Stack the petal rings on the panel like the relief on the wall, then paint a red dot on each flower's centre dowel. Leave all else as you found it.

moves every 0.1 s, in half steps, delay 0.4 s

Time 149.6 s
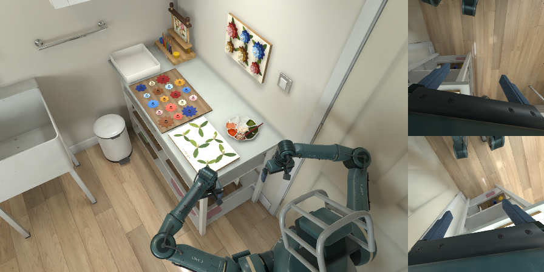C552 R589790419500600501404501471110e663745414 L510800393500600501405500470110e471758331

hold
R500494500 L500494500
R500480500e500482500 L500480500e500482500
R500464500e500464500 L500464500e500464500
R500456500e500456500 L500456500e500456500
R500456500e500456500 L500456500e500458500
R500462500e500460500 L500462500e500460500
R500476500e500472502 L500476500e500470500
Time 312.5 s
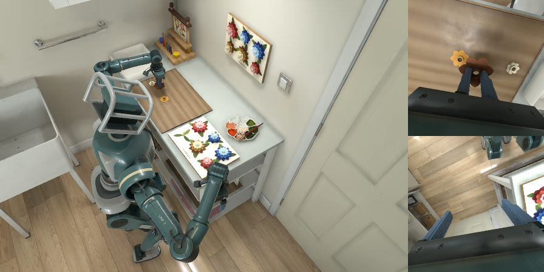C552 R521792393500600500461500592110e490758328 L440810592500600501449499586021e370761569

L547502406500494500500
Re500500502 L547502406498494500500e562506516
L545502406498496500500e568502517
L545500408498496500500e577504512
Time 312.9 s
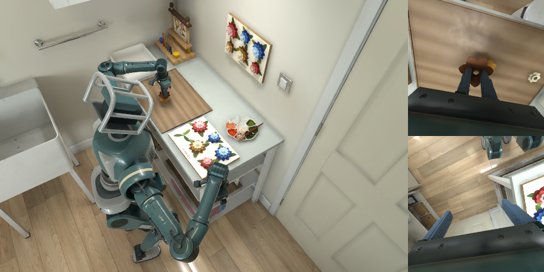C552 R521792393500600500461500592110e490758328 L450811571500600501446499584021e378763571

L545500408500494500500
L545500408500494500500
L544502410498496500500
L541502419498496500500
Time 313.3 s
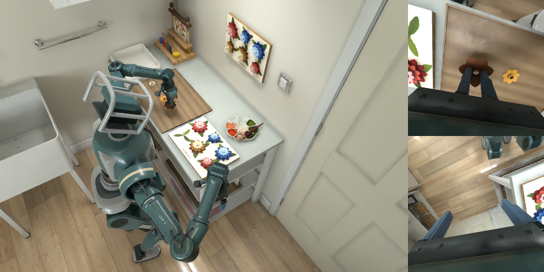C552 R521792393500600500461500592110e490758328 L461811550500600501443499582021e394765575

L529502440
L518500464500498500500
L509500483
hold
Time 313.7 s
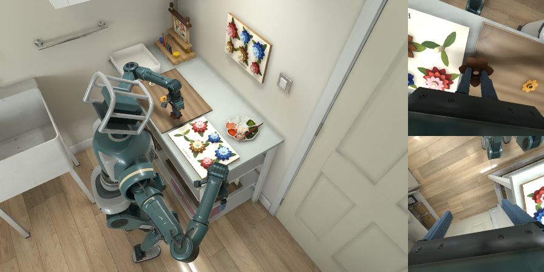C552 R521792393500600500461500592110e490758328 L471811530499600500440499580021e415767574

hold
hold
L506502487
L513506470498500498500
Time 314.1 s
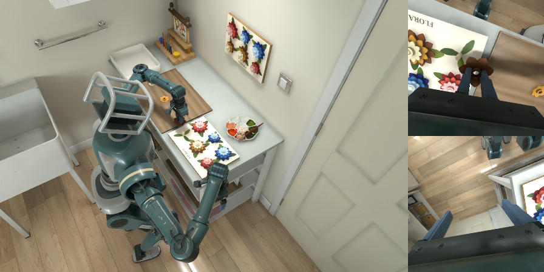C552 R521792393500600500461500592110e490758328 L474811523499600500439499579021e420768573

L521512455
L524518449e554506480
L518526462e536506487
L509532481
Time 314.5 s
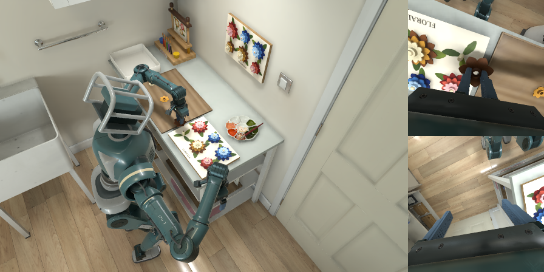C552 R521792393500600500461500592110e490758328 L476812520500600500439500579021e423768572

L503528494
L500524498
L498532500
L498538502
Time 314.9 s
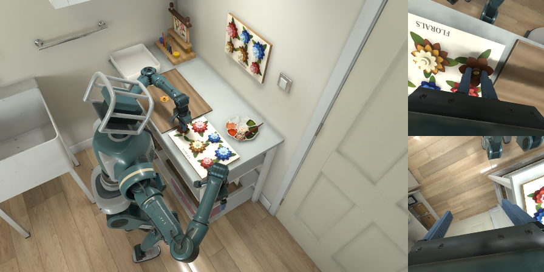C552 R521793393500600500461500592110e490758328 L480817512500600500439500579021e431769569

L500534500
L500526500
L500514500
hold
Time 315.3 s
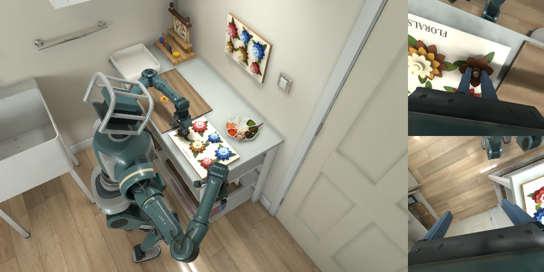C552 R521792393500600500461500592110e490758328 L480824512500600500439500579021e431773568

hold
L500500500500500500513
hold
hold
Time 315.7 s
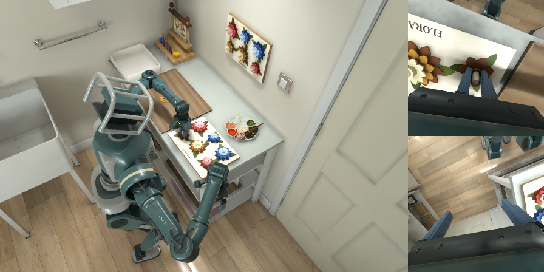C552 R521792393500600500461500592110e490758328 L480828512500600500439500579021e431775568

hold
L500494502
L500480502
L500456502
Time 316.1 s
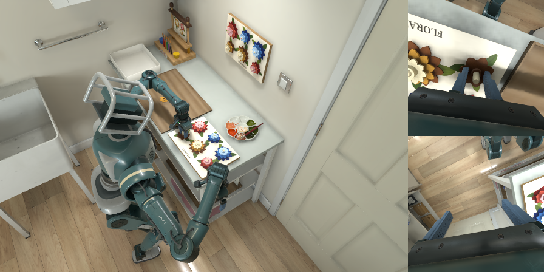C552 R521792393500600500461500592110e490758328 L480828512500600500439500579034e431775568

L497430504
L491430519500502500500
L481452542500504500500
L472476564500508500500
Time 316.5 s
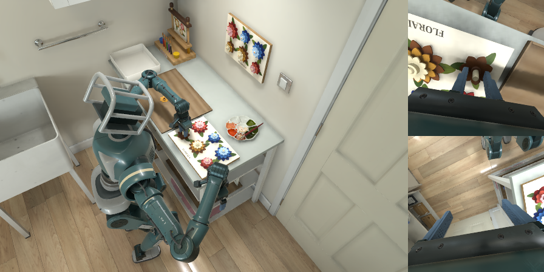C552 R521792393500600500461500592110e490758328 L480825512500600500439500579034e431774568

L463496583500510500500
L457508597500510500500e396490518
L457510599500510500500e397488511
L457508599502510500500e398492505
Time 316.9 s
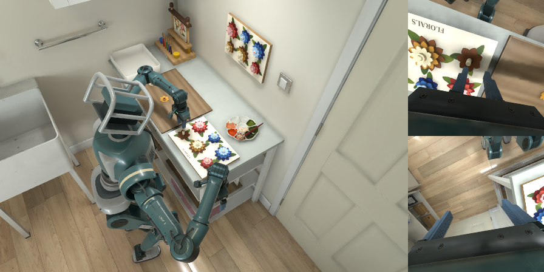C552 R521792393500600500461500592110e490758328 L476812520501600500441501581034e422768572

L457510599502510500500e407490498
L457510597500510500500
L457508597500512500500
L457508599502512500500
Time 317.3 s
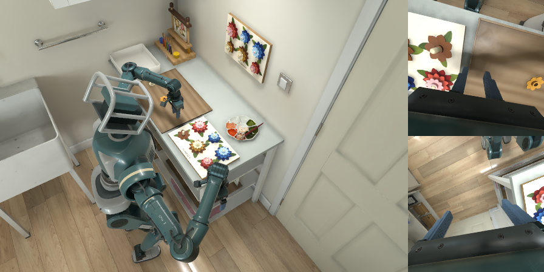C552 R521792393500600500461500592110e490758328 L466813542501600500448501585034e399766575

L457510599502510500500
L459510597500510500500
L459508593500510500500
L466506578502508500500
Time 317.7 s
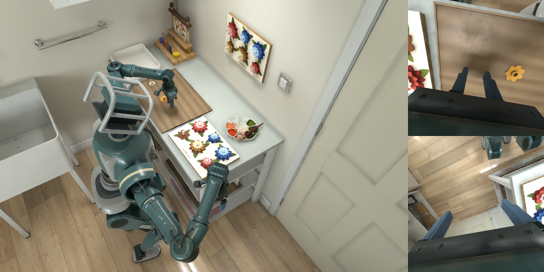C552 R521792393500600500461500592110e490758328 L456815564501600500455501589034e382764573

L476504553502506500500
L488504528
hold
L500500502
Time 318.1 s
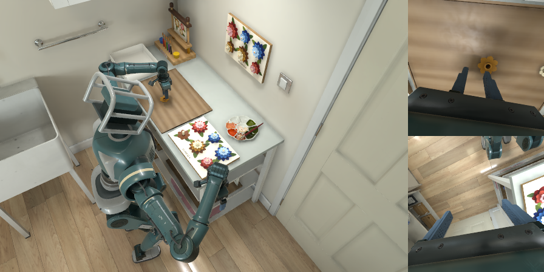C552 R521792393500600500461500592110e490758328 L447817583501600499461501592034e373763570

hold
hold
L500512500
L500528500500502502500
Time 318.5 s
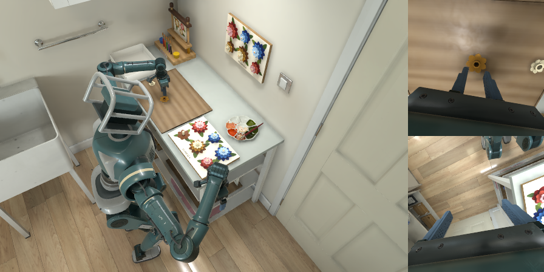C552 R521792393500600500461500592110e490758328 L445818587501600500462500593034e373763570

L498546500
L500554500
L500544500
L500530500
L500516498
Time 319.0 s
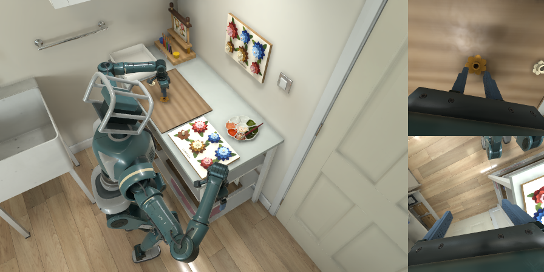C552 R521792393500600500461500592110e490758328 L445823587500600500463500593034e373763570

hold
hold
L500502500500500500482
hold
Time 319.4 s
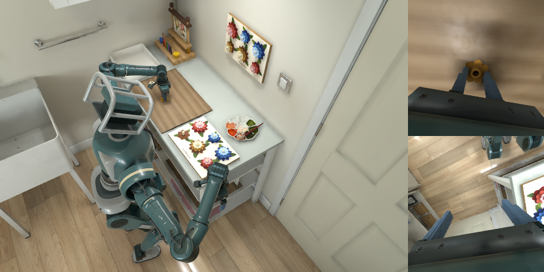C552 R521792393500600500461500592110e490758328 L445830587500600500463500593034e374764570

hold
hold
L500498500
L500486500
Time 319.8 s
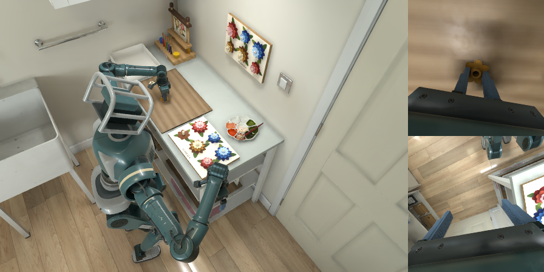C552 R521792393500600500461500592110e490758328 L445831587500600500463500593021e374764570

L500466498
L503438494500498500500
L508420487
L518426464500494500500
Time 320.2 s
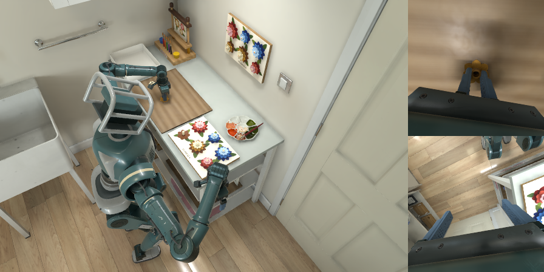C552 R521792393500600500461500592110e490758328 L445829587500600500463500593020e374763570

L528444437500488500500
L537472417500484502500
L543492405500484502500
L543500401500484500500
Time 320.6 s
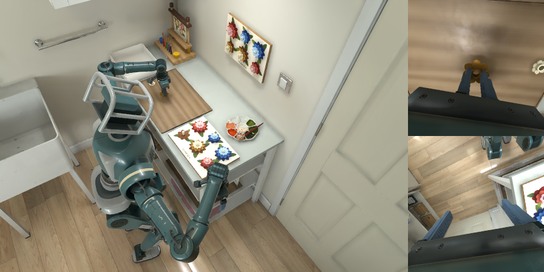C552 R521792393500600500461500592110e490758328 L446816585500600500462500592020e373763570

L543502401498482500500e560506515
L543502401498480500500e571504513
L545502402498482500500e579506510
L543502401498482500500
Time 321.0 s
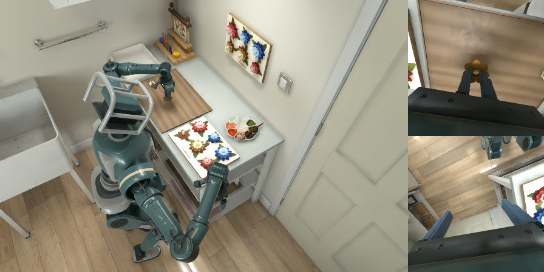C552 R521792393500600500461500592110e490758328 L456811563499600501450499587020e383765573

L543502403500482500500
L543502405500482500500
L540502413500484500500
L528502436498488500500
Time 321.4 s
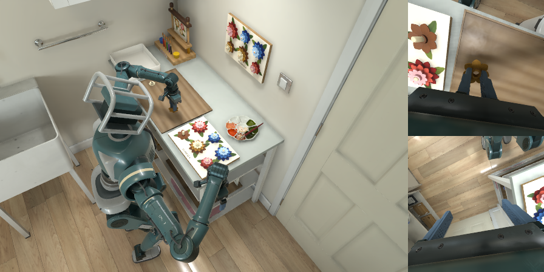C552 R521792393500600500461500592110e490758328 L466811541499600500438499579020e401766575

L516500462498492498500
L507500483
L503500494
hold
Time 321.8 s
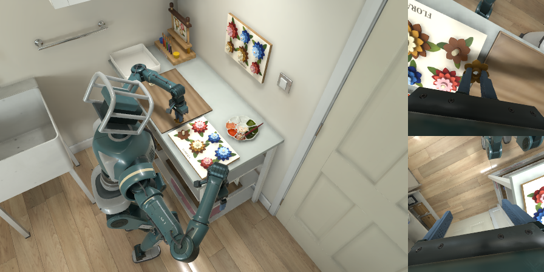C552 R521792393500600500461500592110e490758328 L475812523499600500430499571020e421768573

hold
L505502493500504500500
L509504483500510500500
L513506470500516500500e534498487
L518508462500520500500e541496486
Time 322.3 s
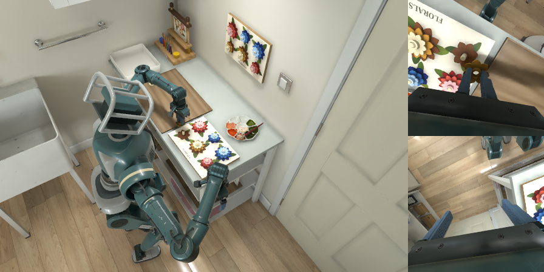C552 R521792393500600500461500592110e490758328 L476812521500600500429500570020e423769572

L515518468500518500500e532506489
L509528479500512500500
L503528490
L500526498
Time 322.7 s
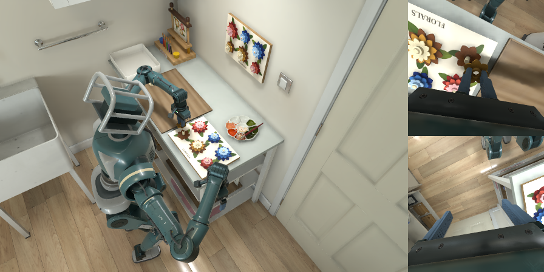C552 R521792393500600500461500592110e490758328 L478813516500600500435500576020e429768570

L500528500
L500530500
L500526500
L500522500
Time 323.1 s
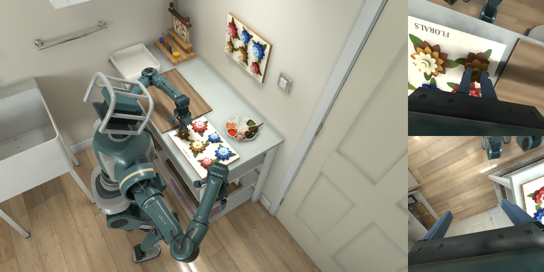C552 R521792393500600500461500592110e490758328 L480818512500600500441500581020e432771568

hold
L500504500
hold
hold
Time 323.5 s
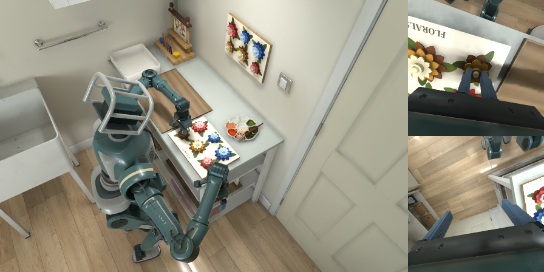C552 R521792393500600500461500592110e490758328 L480824512500600500441500581020e432774568

L500500500500500500514
hold
hold
hold
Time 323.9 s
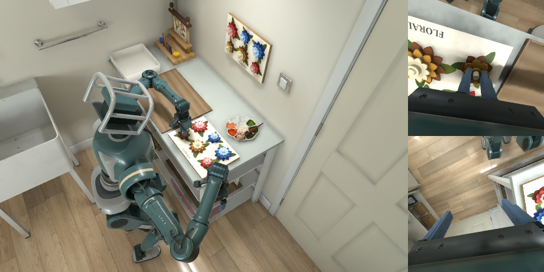C552 R521792393500600500461500592110e490758328 L480825512500600500441500581020e431774568

L500496500
L500482500
L500460502
L497440508
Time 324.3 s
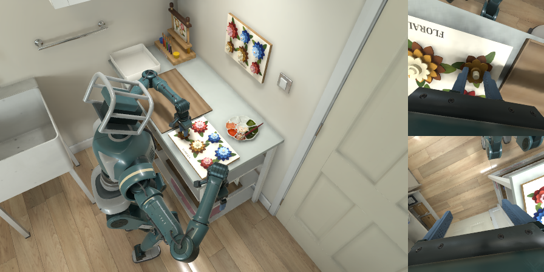C552 R521792393500600500461500592110e490758328 L480825512500600500441500581034e431774568

L488442524500502500500
L477462547
L466482566500504500500
L457498582500506500500
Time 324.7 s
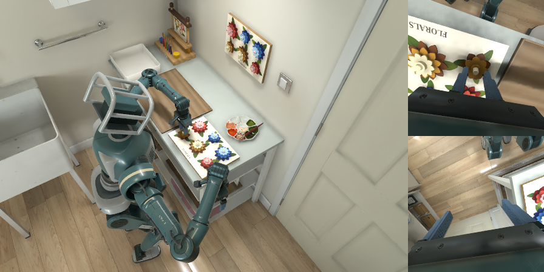C552 R521792393500600500461500592110e490758328 L480817513500600500441500581034e431771569

L454504590
L453506592500504502500e395484512
L454506590500506502500
L453506592
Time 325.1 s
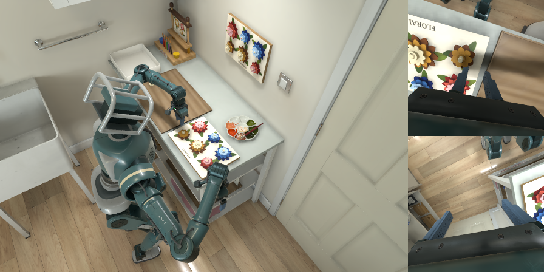C552 R521792393500600500461500592110e490758328 L472812526500600500444500583034e416768574

L453506592502504500500
L453506592502506500500
L453506592500506500500
L454504590500504500500
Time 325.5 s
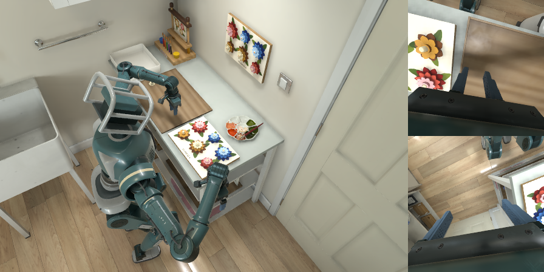C552 R521792393500600500461500592110e490758328 L462813547500600499446500584034e393766575

L453504592500504500500
L453506592502506500500
L453506592502506500500
L453506592500504500500
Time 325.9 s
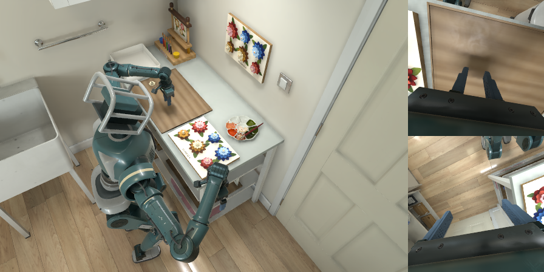C552 R521792393500600500461500592110e490758328 L451814567500600499449500586034e377763571

L454506590500504500500
L454506590502506500500
L453506592502506500500
L453506592
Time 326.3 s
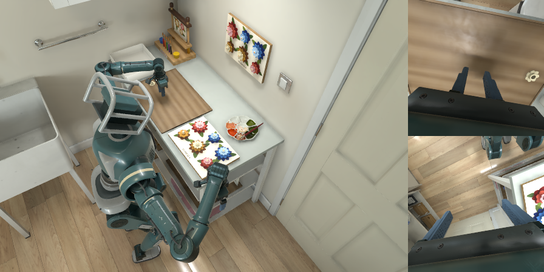C552 R521792393500600500461500592110e490758328 L440815587500600499453501588034e369762568

L456506588502504500500
L459504585502506500500
L467504570
L479502545500502500500
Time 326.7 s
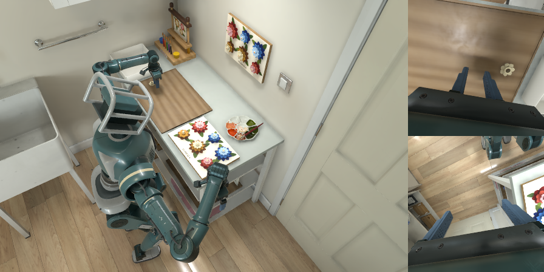C552 R521792393500600500461500592110e490758328 L430816608500600499456501590034e367761567

L490500525
L497500510
hold
hold
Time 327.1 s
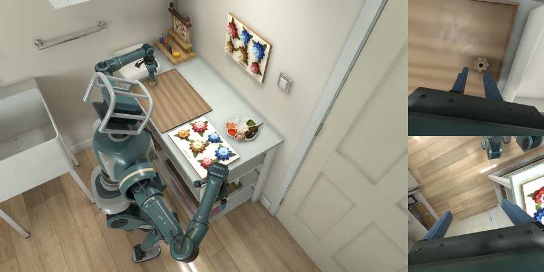C552 R521792393500600500461500592110e490758328 L422817623500600499458501591034e371762569

hold
L500514500
L498530500
L498546500
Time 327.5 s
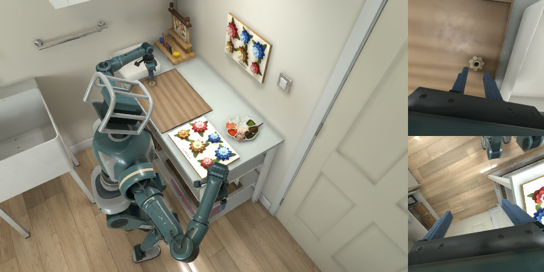C552 R521792393500600500461500592110e490758328 L421817624500600500458500591034e371762569

L498554500502500500500
L500546500
L500530500
L500514500
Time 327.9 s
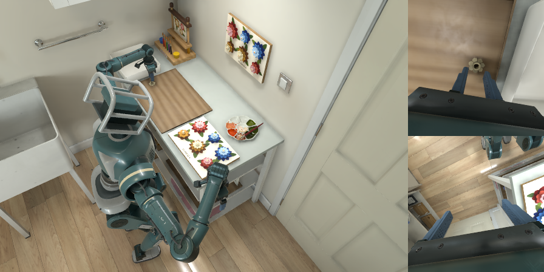C552 R521792393500600500461500592110e490758328 L421822624500600500458500591034e371762569

hold
L500504500
L500504500500500500482
hold
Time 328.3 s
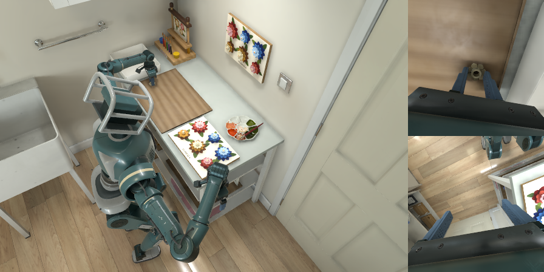C552 R521792393500600500461500592110e490758328 L421830624500600501458499591034e372763569

hold
hold
hold
hold
L500502500
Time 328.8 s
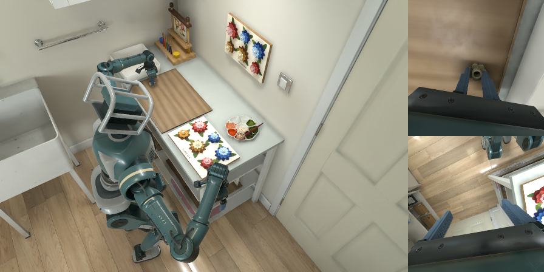C552 R521792393500600500461500592110e490758328 L421830624500600501458499591021e372763569

L500488502
L500470500
L503440494
L508418487
L517424466500496500500
L529444442498494500500
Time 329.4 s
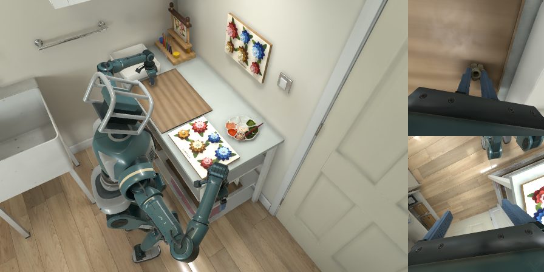C552 R521792393500600500461500592110e490758328 L421829624500600501458499591021e372763569

L540470421498494502500e486502496
L546490410500492502500e490504498
L549500406500492500500e494504499
L549502404498492498500
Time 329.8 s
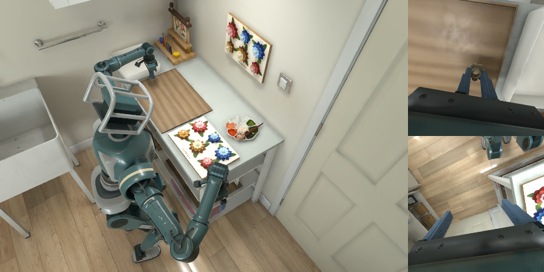C552 R521792393500600500461500592110e490758328 L425812616500600501456499590021e368761568

L549504402498492500500
L549502404498492500500
L549502404498492500500
L549502404498490500500
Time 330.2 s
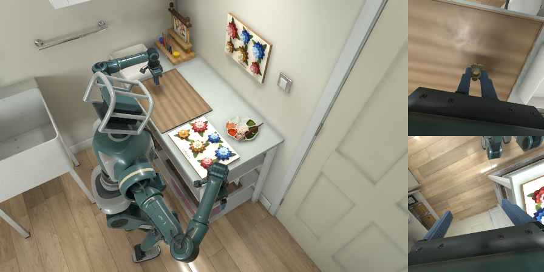C552 R521792393500600500461500592110e490758328 L434811599499600501452499588021e367761567

L549502404498490500500
L549502404498492500500
L549500404498492500500
L549500406500492500500
